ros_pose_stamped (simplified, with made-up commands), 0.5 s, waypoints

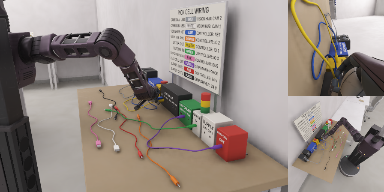R 283 -604 37, 50 -53 -68, 86 40 31, 0, tips 15 30 90, 16 46 92, 6 36 58, -8 34 52, -17 33 46. Base. Camera -829 -711 417, 94 15 -30, 15 -99 -2
pose: {position: {x: 0.2833, y: -0.6042, z: 0.0366}, orientation: {x: 0.541, y: 0.741, z: -0.074, w: 0.391}}
gripper: {position: 0.0000}
thumb: {thumb_x: 0.0146, thumb_y: 0.0301, thumb_z: 0.0902}
index: {index_x: 0.0155, index_y: 0.0460, index_z: 0.0918}
middle: {middle_x: 0.0057, middle_y: 0.0363, middle_z: 0.0576}
ring: {ring_x: -0.0082, ring_y: 0.0337, ring_z: 0.0517}
little: {little_x: -0.0172, little_y: 0.0331, little_z: 0.0465}
base: {forward: 0.0000, left: 0.0000, turn_left: 0.000}

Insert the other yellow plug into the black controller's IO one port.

pose: {position: {x: 0.2882, y: -0.6160, z: 0.0355}, orientation: {x: 0.541, y: 0.741, z: -0.074, w: 0.391}}
gripper: {position: 0.0001}
thumb: {thumb_x: 0.0154, thumb_y: 0.0348, thumb_z: 0.0884}
index: {index_x: 0.0168, index_y: 0.0409, index_z: 0.0894}
middle: {middle_x: 0.0057, middle_y: 0.0369, middle_z: 0.0565}
ring: {ring_x: -0.0082, ring_y: 0.0342, ring_z: 0.0497}
little: {little_x: -0.0173, little_y: 0.0342, little_z: 0.0452}
base: {forward: 0.0000, left: -0.0001, turn_left: 0.000}
